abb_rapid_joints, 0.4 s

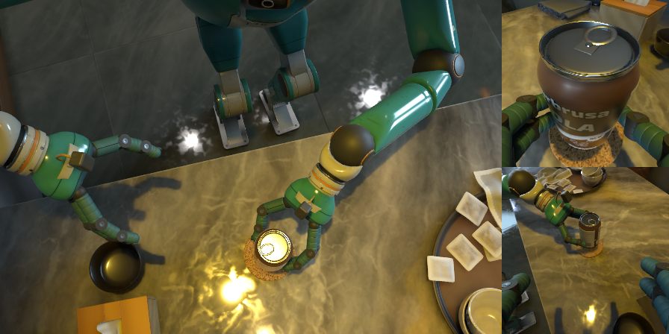R joints -8 100 57 102 -46 68 -132, 484 -340 252, 37 63 -68, 87 -50 1, 115, tips 0 -67 146, 12 65 147, -12 65 147. L joints 82 24 -42 94 -139 56 -77, 598 -159 58, 46 -70 -54, -84 -55 0, 59, tips 0 39 145, 12 -37 147, -12 -36 146. Torso joints 330. Camera 689 -234 899, -29 9 -95, 30 95 0
T_ROB_R: MoveAbsJ [-8.4,100.1,57.1,102.1,-46.4,68.5,-132.4], vmax, fine, tool0;
T_ROB_R: g_MoveTo 115.0;
T_ROB_R: Set_thumb [0.0,-67.0,145.5];
T_ROB_R: Set_index [11.5,64.8,146.8];
T_ROB_R: Set_middle [-11.5,65.5,146.8];
T_ROB_L: MoveAbsJ [82.3,23.5,-42.2,94.0,-139.0,56.0,-77.5], vmax, fine, tool0;
T_ROB_L: g_MoveTo 58.5;
T_ROB_L: Set_thumb [0.0,38.6,145.1];
T_ROB_L: Set_index [11.5,-37.5,146.5];
T_ROB_L: Set_middle [-11.5,-36.5,146.3];
Set_torso [330.4];

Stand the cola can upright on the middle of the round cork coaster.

T_ROB_R: MoveAbsJ [-8.4,100.1,57.2,102.1,-46.4,68.5,-132.4], vmax, fine, tool0;
T_ROB_R: g_MoveTo 114.8;
T_ROB_R: Set_thumb [0.0,-66.9,145.6];
T_ROB_R: Set_index [11.5,65.2,146.7];
T_ROB_R: Set_middle [-11.5,65.0,146.8];
T_ROB_L: MoveAbsJ [81.4,23.4,-42.6,94.1,-139.9,55.3,-77.3], vmax, fine, tool0;
T_ROB_L: g_MoveTo 43.5;
T_ROB_L: Set_thumb [0.0,12.1,138.5];
T_ROB_L: Set_index [11.5,-16.4,142.5];
T_ROB_L: Set_middle [-11.5,-16.4,142.3];
